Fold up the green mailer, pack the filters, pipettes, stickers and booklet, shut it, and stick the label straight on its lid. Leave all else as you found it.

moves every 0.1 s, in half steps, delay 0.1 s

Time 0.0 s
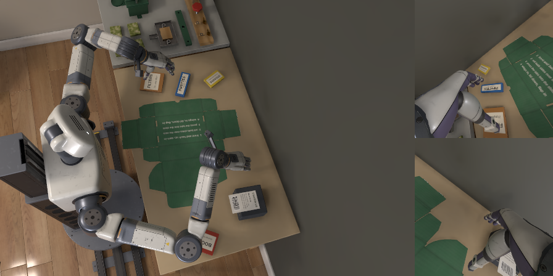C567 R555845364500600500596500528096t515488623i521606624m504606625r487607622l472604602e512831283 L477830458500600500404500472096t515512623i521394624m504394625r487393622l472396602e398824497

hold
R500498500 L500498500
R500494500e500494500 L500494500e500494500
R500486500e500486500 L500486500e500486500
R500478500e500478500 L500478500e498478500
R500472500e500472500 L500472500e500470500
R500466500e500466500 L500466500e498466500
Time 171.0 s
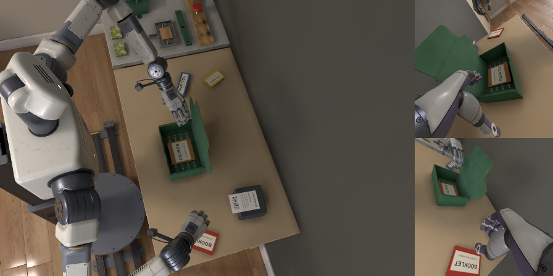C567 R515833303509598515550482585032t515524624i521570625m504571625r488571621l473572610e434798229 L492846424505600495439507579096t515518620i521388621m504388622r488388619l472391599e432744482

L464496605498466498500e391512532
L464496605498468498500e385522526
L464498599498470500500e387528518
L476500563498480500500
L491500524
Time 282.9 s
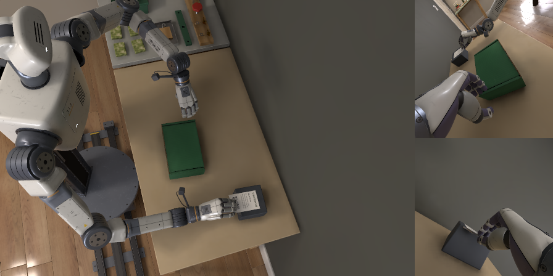C567 R555857326585550516549413510000t515540625i521554626m504554626r488553622l473554609e432821294 L504847426500600500466500594040t515481624i521425625m504426626r488425622l473423609e443793510

Rm500497498r500497499
Rt501512495r500496498
Rt501511496r501497498
Rr501496498
R500502500r501497499
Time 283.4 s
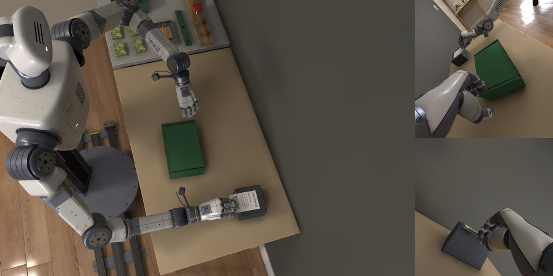C567 R555857327585550516549413510000t515542624i521554626m504555625r487552622l473552609e432821294 L504847427500600500466500594040t515481624i521425625m504426626r488425622l473423609e443793510

hold
R500500500
R498490500
R496478500
R492466498
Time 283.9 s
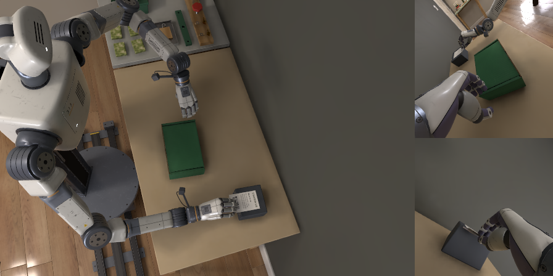C567 R555857327585550516549413510000t515542624i521554626m504555625r488553622l473552609e431821294 L504847427500600500466500594040t515481624i521425625m504426626r488425622l473423609e443793510

R486458497e477498479
R484452495
R484452497
R482446495
R476442495
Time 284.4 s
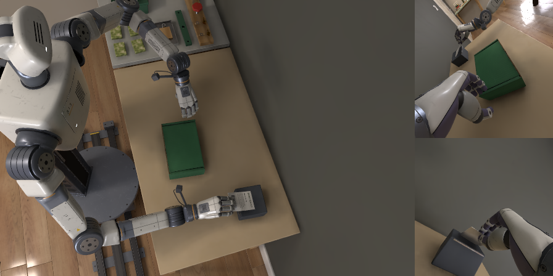C567 R552846326585550516549414510000t515543624i521555626m504555625r488550621l473552609e425821290 L504847426500600500466500594040t515481624i521425625m504426626r488425622l473423609e443793510

R468440493
R466442493
R476462495
hold
hold
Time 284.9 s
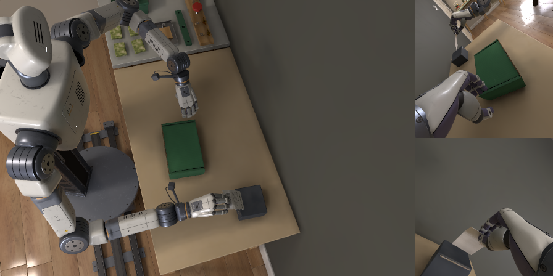C567 R545832325585550516549414510000t515543624i521555626m504555625r488550621l473552609e414826291 L504847426500600500466500594040t515481624i521425625m504426626r488425622l473423609e443793510

hold
Rt502508497i500493497
R487500520
R462500553
R443502580500498500500
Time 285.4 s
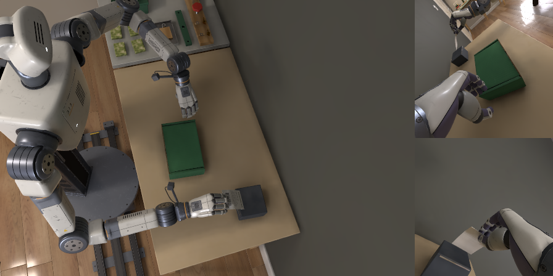C567 R544832326585550516549413510000t515543624i521554625m504555625r488550621l473552609e413827292 L504847426500600500466500594040t515481624i521425625m504426626r488425622l473423609e443793510

R437500586
R437500584
R439502584
R439502584
R439502586500498500500
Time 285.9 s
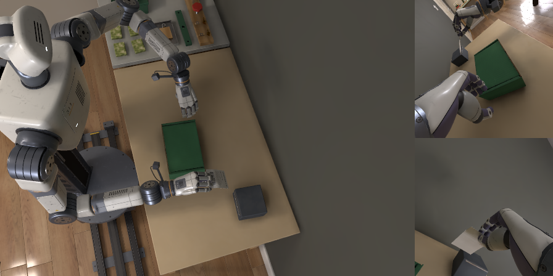C567 R527832349585550517549413510000t515543624i521554625m504555625r488550621l473552609e393837323 L504847426500600500466500594040t515481624i521425625m504426626r488425622l473423609e443793510

R439502586
R439500584
R439502584500498500500
R439502584
R439502584e453486532
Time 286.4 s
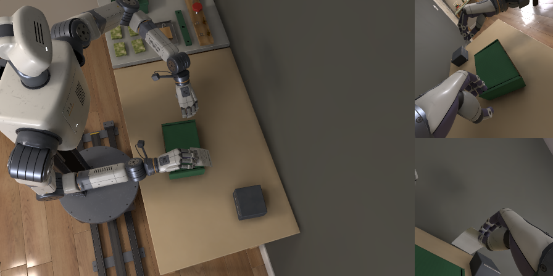C567 R513833370585550517549413511000t515543624i521554625m504555625r488550621l473552609e381835337 L504847427500600500466500594040t515481624i521425625m504426626r488425622l473423609e443793510

R441506582498498498500e462488513
R452522566e483498479
R471542535500498500500e512510440
R482556509e525512427
R480556495e516506435
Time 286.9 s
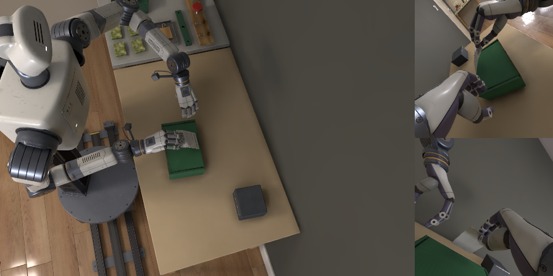C567 R500837388585550518548413512000t515543624i521554625m504555625r488550621l473552609e375834337 L504847427500600500466500594040t515481624i521425625m504426626r488425622l473423609e443793510

R474548493e508500450
R474544495e505500460
R478540497e505500470
R486536497e507500480
R492526498e504500488
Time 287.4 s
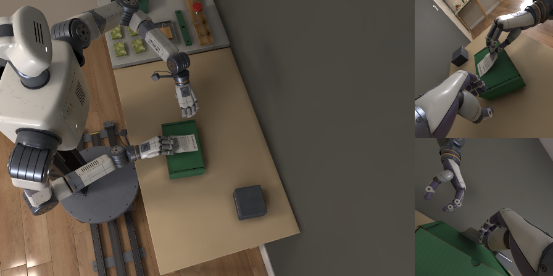C567 R494850387585550518548413512000t515543624i521554625m504555625r488550621l473552609e377834324 L504847427500600500466500594040t515481624i521425625m504426626r488425622l473423609e443793510

R496512500e502500496
hold
hold
R508480502
R516460503
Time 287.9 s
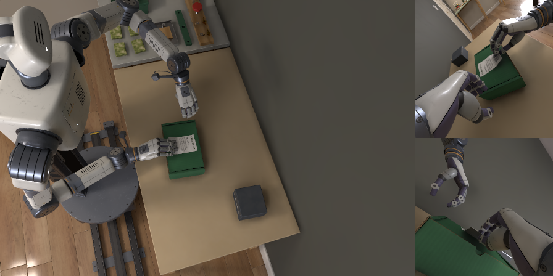C567 R493853386585550518548413512000t515543624i521554625m504555625r488550621l473552609e378834322 L504847426500600500466500594040t515481624i521425625m504426626r488425622l473423609e443793510

R522452505
R526454505
R524454505
R520454505e492498544
R512450502e484494549
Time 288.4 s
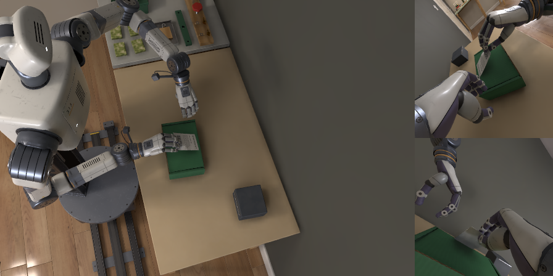C567 R498842387585550518549413512000t515543624i521554625m504555625r488550621l473552609e376834331 L504847427500600500466500594040t515481624i521425625m504426626r488425622l473423609e443793510

R506452502e480490549
R502470500e487494532
R500488500e496498510
hold
hold
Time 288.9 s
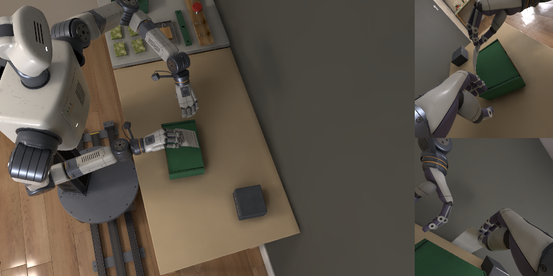C567 R500833388585550518548413512000t515543624i521554625m504555625r488550621l473552609e373833340 L504847427500600500466500594040t515481624i521425625m504426626r488425622l473423609e443793510

hold
R500516500500510500500e508504488
R500532500500518500500e517508477
R494544498500514500500e519508465
R488548498e515506461
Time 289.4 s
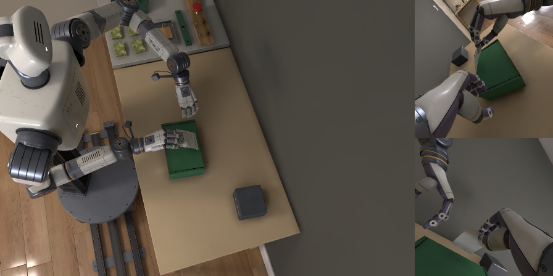C567 R500836388586550513549413509000t515543624i521554625m504555625r488550621l473552609e375834338 L504847427500600500466500594040t515481624i521425625m504426626r488425622l473423609e443793510

R480546497e507504460
R476544497e503502464
R476540497e501500472
R480538499e503498478
R484532499e505500484
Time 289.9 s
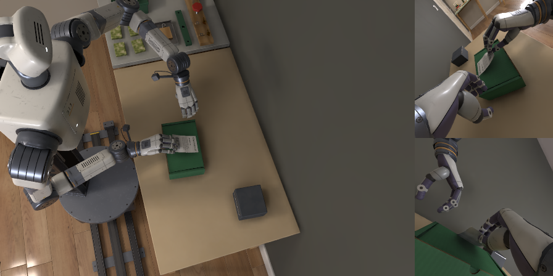C567 R495848387586550511549413507000t515543624i521554625m504555625r488550621l473552609e377835328 L504847426500600500466500594040t515481624i521425625m504426626r488425622l473423609e443793510

R490526498
R494516500
R498506500
hold
hold
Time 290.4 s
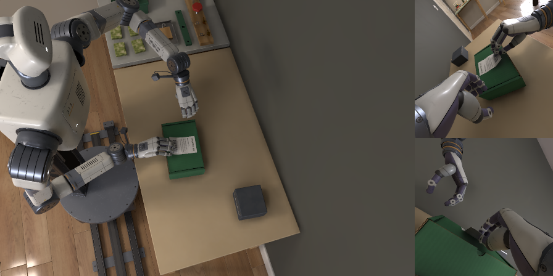C567 R492853387586550511549413507000t516543624i521554625m504555625r488550621l473552609e378835326 L504847426500600500466500594040t515481624i521425625m504426626r488425622l473423609e443793510

L509504462
L519506425
L524506403
L525508405
L523508407
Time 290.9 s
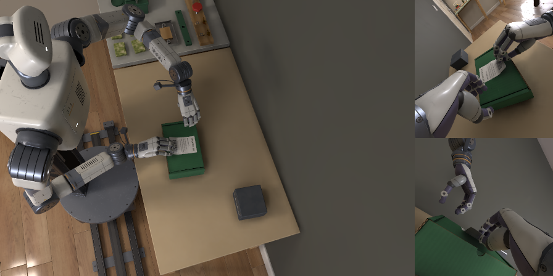C567 R492853387586550511549413507000t516543624i521554625m504555625r488550621l473552609e378835326 L507848414500600500466500594040t515481624i521425625m504426626r488425622l473423609e450800501

L521508411
L519514423
L514524438
L507528462
L503526482
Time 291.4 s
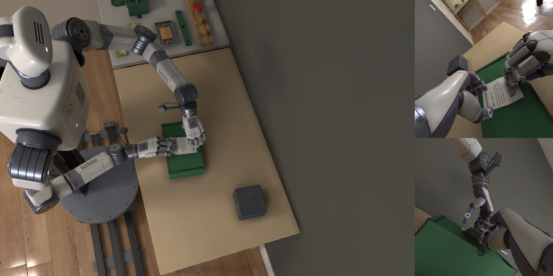C567 R492853386586550511549413507000t516543624i521554625m504555625r488550621l473552609e378835326 L512852392500600500466500594040t515481624i521425625m504426626r488425622l473423609e460808483

L500522494
L500520498
Lm500499500
L500516502m500498500
hold
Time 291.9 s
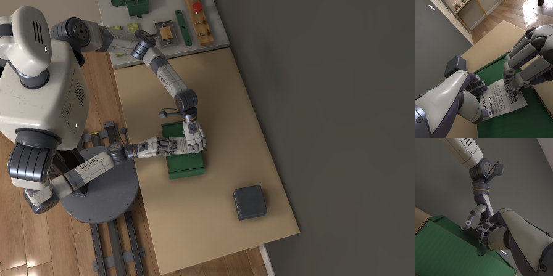C567 R492853387586550511549413508000t516543624i521554625m504555625r488550621l473552609e378835326 L512855390501600500466501594040t515482624i521426625m504427625r488425622l473423609e460810480

Lt500498500m500497501
hold
R504496500t501504499i499496499m500499500
R508490502t501500500i500499500m500499500 Lt500497500m500497501
R508490502t500498500i500502500m500502500r500502500l500502500
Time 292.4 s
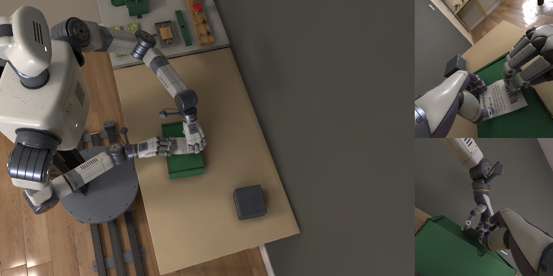C567 R492853387586550511549413508000t516543624i521554625m504555625r488550621l473552609e378835326 L512855390500600500466500594041t515482624i521426625m504427625r488425622l473423609e460810480

Rt500496500i500505500m500504500r500505500l500505500
Rt500491500i500508500m500508500r500507500l500510500
Rt500490500i500505500m500505500r500508500l500507500 Lt500496500m500496501
R496500498t500491500m500502500r500508501l500507500
R482498495t500493500 Li500501500
